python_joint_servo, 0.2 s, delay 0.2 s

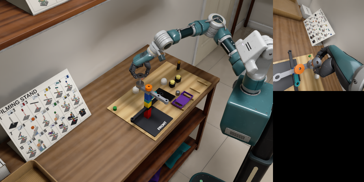R joints 111 37 -97 102 86 -62 36, 561 -3 286, 0 -1 -100, 83 55 0, 34, tips 15 23 124, 24 71 125, 6 72 124, -10 42 56, -22 42 51. Torso joints 661. Base. Camera 53 933 1179, 36 -63 -69, -87 -50 1
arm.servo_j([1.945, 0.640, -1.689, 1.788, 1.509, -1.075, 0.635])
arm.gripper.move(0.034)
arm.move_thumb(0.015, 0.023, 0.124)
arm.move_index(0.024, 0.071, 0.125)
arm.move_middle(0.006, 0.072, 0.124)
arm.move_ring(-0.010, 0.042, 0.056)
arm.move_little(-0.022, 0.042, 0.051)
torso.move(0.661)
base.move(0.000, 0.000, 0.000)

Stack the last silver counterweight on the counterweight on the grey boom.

arm.servo_j([1.934, 0.635, -1.693, 1.791, 1.492, -1.063, 0.646])
arm.gripper.move(0.019)
arm.move_thumb(0.017, 0.044, 0.118)
arm.move_index(0.023, 0.059, 0.122)
arm.move_middle(0.006, 0.062, 0.121)
arm.move_ring(-0.011, 0.042, 0.056)
arm.move_little(-0.021, 0.041, 0.051)
